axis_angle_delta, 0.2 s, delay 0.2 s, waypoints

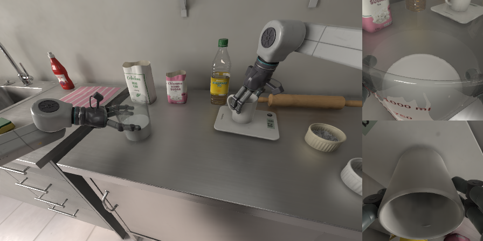R 776 -50 84, 17 19 -97, -73 68 0, 69, tips 0 -46 145, 12 40 146, -12 40 146. L 639 342 74, 58 -70 -41, -77 -64 0, 105, tips 0 61 146, 12 -62 147, -12 -59 147. Camera 249 27 397, 76 25 -60, 26 -96 -8

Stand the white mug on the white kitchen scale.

right position: 0.0 0.0 0.1; gripper: 7.0; thumb: 0.0 -0.1 0.0; index: 0.0 0.1 0.0; middle: 0.0 0.1 0.0
left position: 0.0 0.0 0.0; rotation: -0.02 0.05 -1.00 0.6; gripper: 9.1; thumb: 0.0 -3.7 -0.1; index: 0.0 3.2 0.1; middle: 0.0 2.9 0.0
